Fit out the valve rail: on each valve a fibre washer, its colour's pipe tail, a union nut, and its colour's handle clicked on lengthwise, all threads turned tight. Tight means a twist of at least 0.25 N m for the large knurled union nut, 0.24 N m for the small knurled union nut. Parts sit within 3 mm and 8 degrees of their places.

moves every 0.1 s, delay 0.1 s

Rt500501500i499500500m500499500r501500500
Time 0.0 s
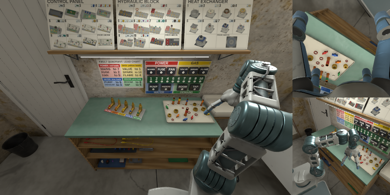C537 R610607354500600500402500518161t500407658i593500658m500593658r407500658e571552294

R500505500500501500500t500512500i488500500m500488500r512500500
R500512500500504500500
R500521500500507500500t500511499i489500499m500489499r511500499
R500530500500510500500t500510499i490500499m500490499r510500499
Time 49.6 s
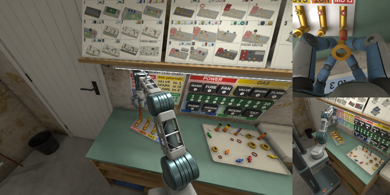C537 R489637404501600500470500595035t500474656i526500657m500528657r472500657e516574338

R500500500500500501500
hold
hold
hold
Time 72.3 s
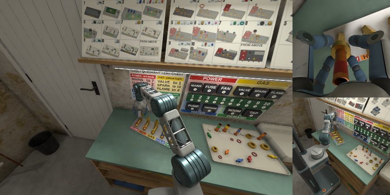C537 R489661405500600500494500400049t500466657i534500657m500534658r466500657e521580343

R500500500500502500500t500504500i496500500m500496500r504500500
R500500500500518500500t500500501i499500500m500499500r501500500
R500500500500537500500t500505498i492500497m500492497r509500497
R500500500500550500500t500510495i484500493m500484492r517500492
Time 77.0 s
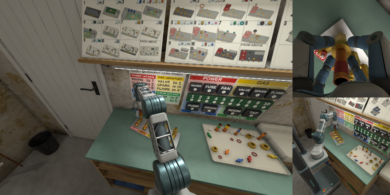C537 R489661405500600500598500479045t500468656i531500656m500532657r468500657e509578338

R500500500500446500500m500502501
R500500499500446500500i502500500
R500500500500445500500i501500500
R501500500499445500500m500501500e502500501
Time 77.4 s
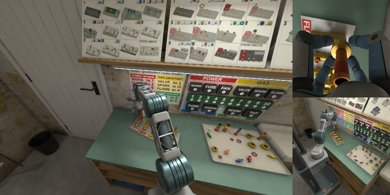C537 R488661405500600501583499555049t500466657i534500657m500534657r466500657e511577339

R501500500499445500500
R499500500500445500500
R500500500500446500500
R501500500500446500500
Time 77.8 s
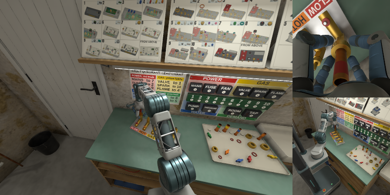C537 R488662405500600500518500598050t500466657i534500657m500534658r466500657e513577339

R500500500500448500500t500504500i496500500m500495500r504500500
R500499500500464500500
R500499500500482500500t500505500m500495500
R500500500500497500500t500505500i496500500m500495500r504500500
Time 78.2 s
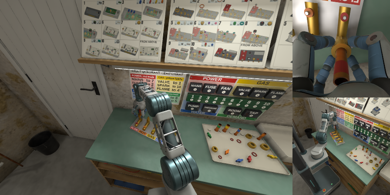C537 R489661405500600500457500590043t500469657i531500657m500531658r469500657e515577340

R500500500500508500500i496500500r504500500
R500500500500527500500t500503499i496500499m500495498r504500499
R500500500500544500500t500508496i488500495m500486494r512500495
R500500500500553500500t500513494i480500491m500479490r519500491
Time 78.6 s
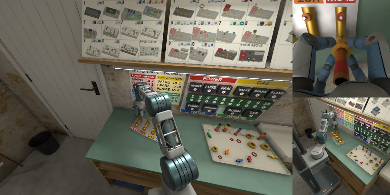C537 R489662405500600500480500598038t500472658i529500657m500528658r472500657e514577340

R500500500500551500500t500513494i480500491m500479490r519500491
R500499500500532500500t500511495i483500492m500481491r517500492
R500499500500513500500t500513494i481500491m500479490r519500491
hold
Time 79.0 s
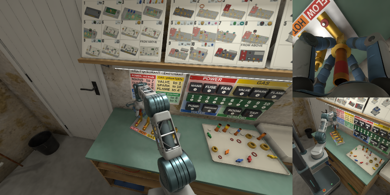C537 R489662405500600500535500594036t500472657i527500657m500527657r473500656e513577340

hold
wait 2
Rt500506498i490500496m500489496r510500496
Rt500499500i501500500m500501500r499500500
Rt500498500i502500500m500502500r498500500
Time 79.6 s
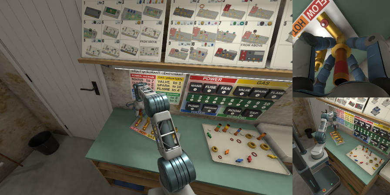C537 R489662405500600500536500593036t500472657i528500657m500527657r472500657e513577339

Rt500496500i504500500m500504500r496500500
Ri504500500m500504500r497500500
Ri503500500
Rt500498500i502500500m500503500r498500500
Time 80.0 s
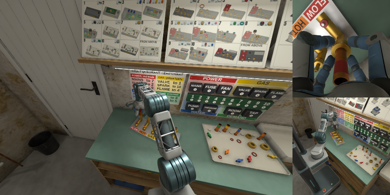C537 R489661405500600500537500593045t500468657i532500657m500531657r469500657e513577340

Rt500498500i502500500m500503500r497500500
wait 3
Rt500499500
hold
R500501500
R500502500
hold
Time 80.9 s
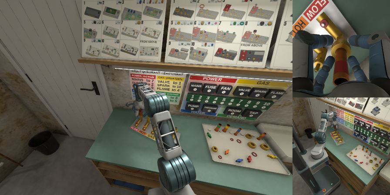C537 R489662405500600500537500593051t500465657i534500657m500535657r465500657e513577340

hold
hold
R501492500
R501482500
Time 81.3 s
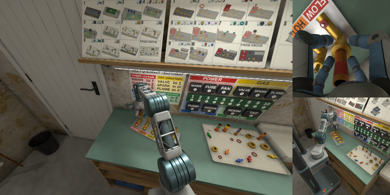C537 R489662405500600500537500593051t500465657i534500657m500535657r465500657e513577340

R500467499
R500456498
R504452492500499500500
R508455483500498500500
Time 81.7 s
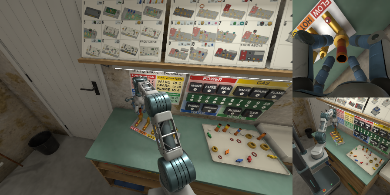C537 R489647404500600500537500593051t500465657i534500657m500535657r465500657e514574337

R515471469499497500500
R522489458499496500500t500504500i496500500m500494500r505500500
R531502456499495500500t500501500i499500500m500498499r501500500
R538506460499495500500t500505499i492500498m500491497r508500498
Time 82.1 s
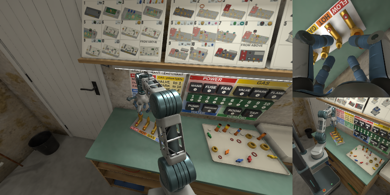C537 R496637391500600501532499595047t500467657i533500657m500532657r467500657e519563325

R544508468499496500500t500504501i497500501m500496501r504500501
R548509474499496500500t500503501i497500501m500498501r503500501e520490474
R551509479499496499500t500503501i498500502m500499502r502500502
R551508481499497499500t500505500i496500500m500497500r504500500
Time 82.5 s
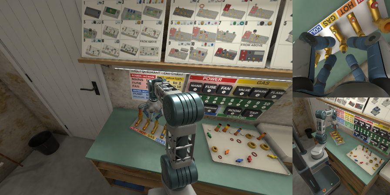C537 R515641378499600501526500597039t500470658i529500657m500528657r471500657e529555311

R553508482499497499500t500504499i494500498m500494498r506500498
R553509482499497500500t500510496i485500494m500485494r515500494
R552508482500496500500t500503498i495500498m500495498r505500498
R552508482500496500500t500506497i491500496m500491496r509500496
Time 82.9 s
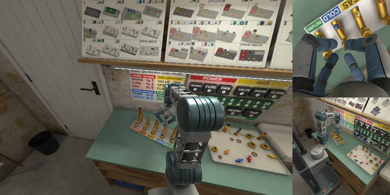C537 R537644370499600500521500598022t500478655i519500655m500519655r481500655e538553304

R552508482500497499500t500498502i503500502m500503502r497500502
R552508483500497499500t500502500i496500499m500496499r504500499
R552508482499497499500t500505498i492500496m500492496r508500496
R552508482499496500500t500497502i507500503m500507503r493500503
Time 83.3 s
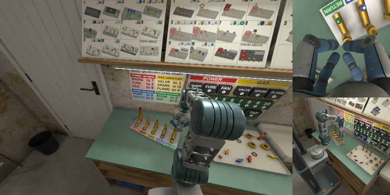C537 R559648363500600501516499599018t500480655i517500654m500517654r483500654e546552299

R552509482500496500500
R552509482500497500500
R552508482500497499500t500497501
R552508482500497499500t500499500
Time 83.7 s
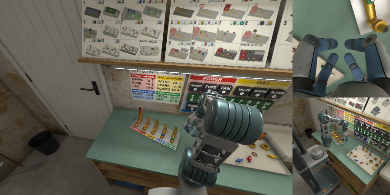C537 R581651356499600500510500599028t500476658i524500657m500523657r477500657e555552297

R552508482500497499500
R552508482500496500500
R552508482500496500500
R552508482500497499500
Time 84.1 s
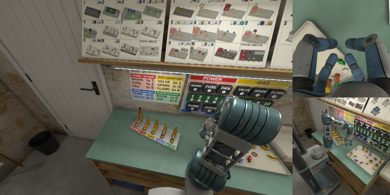C537 R604655348499600500505500600030t500476657i524500657m500524657r476500657e566552298

R551508482500497499500
R551509482500497499500
R552509482500497499500
R552508482500496500500
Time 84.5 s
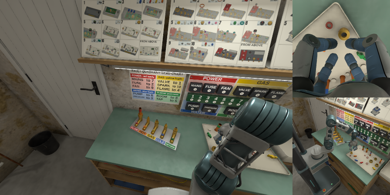C537 R626659341500600500500500600030t500476657i524500657m500524657r476500657e579554299

R552508482500496500500
R552508482500497499500
R551508482500497499500
R551509482500497499500
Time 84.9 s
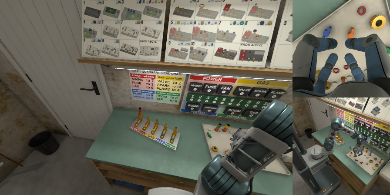C537 R648662333499600500495500600030t500476657i524500657m500524657r476500657e596557300

R548513483500497499500
R541516486500497499500
R525518491
R511517496
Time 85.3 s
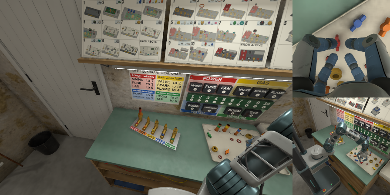C537 R665667327499600500490500600030t500476657i524500657m500524657r476500657e611563299

R503510500
R500503500
hold
hold
